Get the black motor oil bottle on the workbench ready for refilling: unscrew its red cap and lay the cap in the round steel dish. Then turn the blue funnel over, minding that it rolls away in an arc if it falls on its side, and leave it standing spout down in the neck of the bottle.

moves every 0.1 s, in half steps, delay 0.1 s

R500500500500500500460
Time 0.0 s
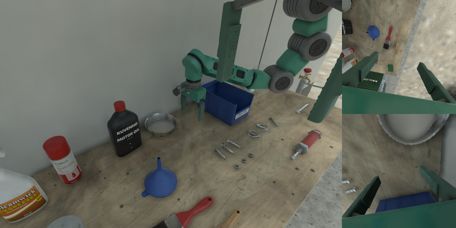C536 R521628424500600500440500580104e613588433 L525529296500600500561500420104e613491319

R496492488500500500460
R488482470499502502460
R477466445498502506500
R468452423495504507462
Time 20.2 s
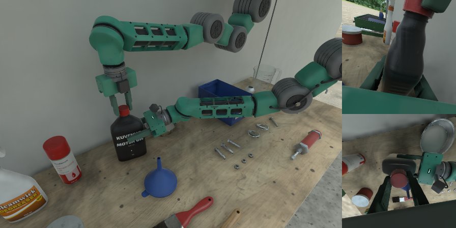C536 R457592378500600501570500572038e532535435 L453615376409520463462500593055e602583388

R500494500500466500500
R500498500500488500500
hold
hold
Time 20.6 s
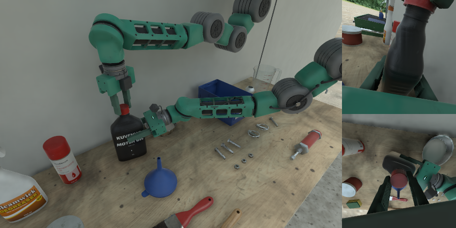C536 R457591377500600500552500585038e532535435 L453615376409520463463500593055e602583388

R500482500
R499462504
R499444514
R499438530 L500500500500500500525
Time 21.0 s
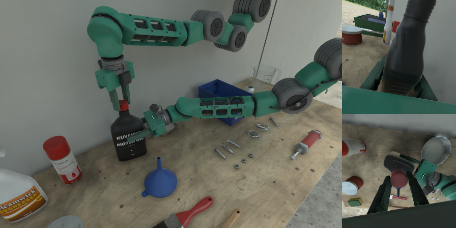C536 R457586378500600500552500585038e532533435 L453615376409521463463500593055e603583388

R499442547
R497452557
R498466549
R498476532
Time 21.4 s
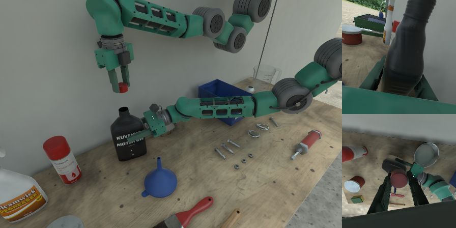C536 R456575388499600500552500585038e533531439 L453615376409521463463500593059e603583388

R500490517
L502498501
Re495526496 L517492507
R501502498500502500500 L533484513e540536501
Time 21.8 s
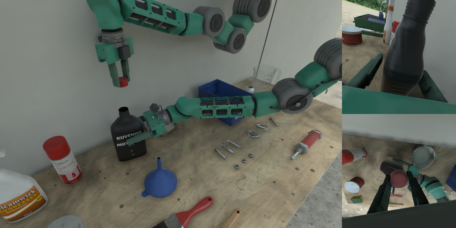C536 R456572391500600500552500585038e533531441 L453615376409520463463500593080e603583388

R509514506500506500500 L556476522
R516528515500510500500 L570468530
R526548526500518500500 L575462532
R536568534500526500500 L572466529
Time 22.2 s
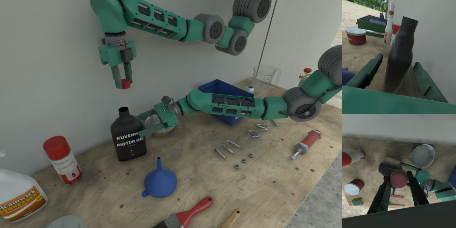C536 R458576393500600500557500582038e534537442 L466609381409521464463500593080e614592389

R546584542500532500500e550570537 L554472521
R547586544500534500500e555564541 L535482514
R529556529501522498500e535538527 L517492507
R509520510501508498500e512512509
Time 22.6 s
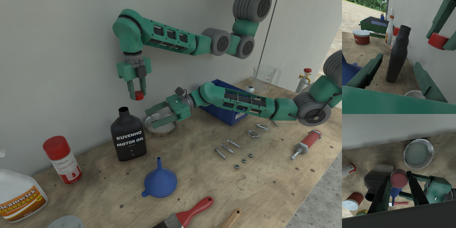C536 R468593402499600500574500567038e544552449 L476604386409521464463500593080e625598388

Re502498501
Le498490499
R502502501
L500500500e500486500
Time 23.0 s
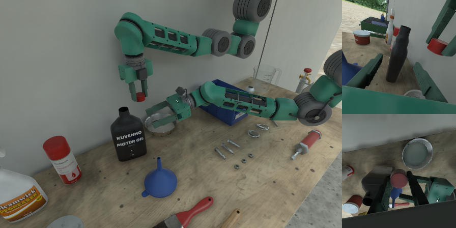C536 R468593402500600500575500566038e545553450 L476604385409521463463500593080e626597388

Le500484500
Re498508499
Le500484500
Le500508500
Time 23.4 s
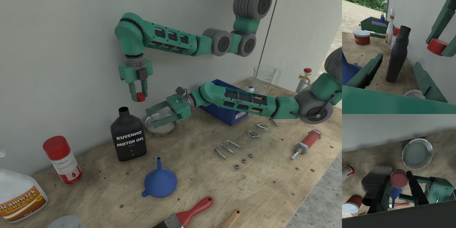C536 R468594402500600500575500566038e546552451 L476605385409520463463500593080e626595388

Le500466500
R507514505500504500500 L504506495500500500466e505466498
R524538520499518502500 L514490482498502510500e521508491
R540578540500530500500 L526494463495506517500e544482481
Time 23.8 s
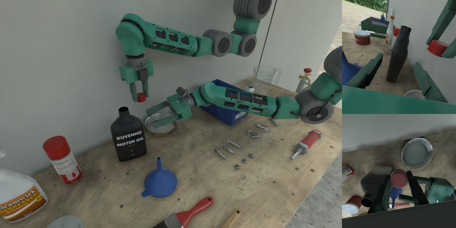C536 R469594402499600500577500564038e546553451 L476603385409519463463499593080e626595388

R557604551499536497500e560568543 L555506444492514525500e576540472
R552592547500538500500e563566542 L566486438491522533500e594502471
R551600546501538498500 L568502437490530524500e594532475
R542592540500534500500e555554535 L557496439492536514500e576502483
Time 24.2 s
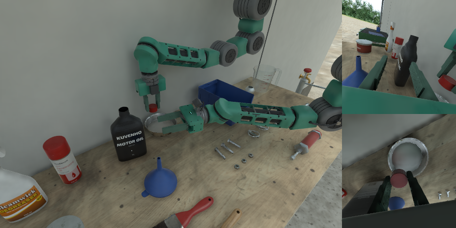C536 R479615412500600500591500542038e558567459 L487602373403500474474498597052e640600383

R531598530501522498500 L540520426496532500500e546518488
R513578511e523524513 L521522416499526487500e508462490
R501570507 L511540397501522475500e496510488
R499550497499500502500e506508502 L512530399503512475500e482438486
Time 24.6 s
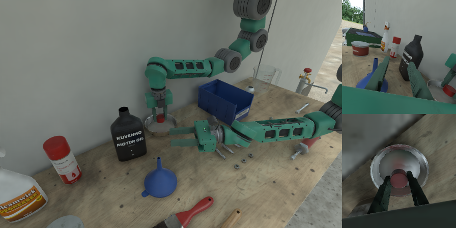C536 R485633418500600500596500530038e566578464 L494606358400502496496501600046e650601381

R504542501 L509538439504504480500e487512490
R499520502499500502518e502498501 L504512463502500490500e486430492
R500516500 L504516480501500492500e497512497
Re498492499 Le494430498
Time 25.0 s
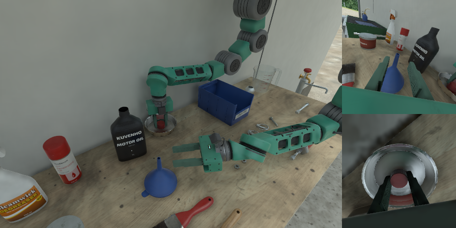C536 R485641418500600500596500529038e567580465 L496611345401513499499500600046e648601378

Le498436499
Le496420499
Le496422499
Le496422499
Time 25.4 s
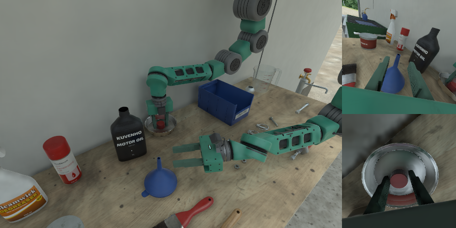C536 R485641417500600500596500529051e567579465 L496611345401514499499500600046e647602378

Le496422499
Le496422499
Le496422499
Le496422499
Le496422499
R500496500 Le496422499
R500480500 Le496422499
R500462500 Le496422499
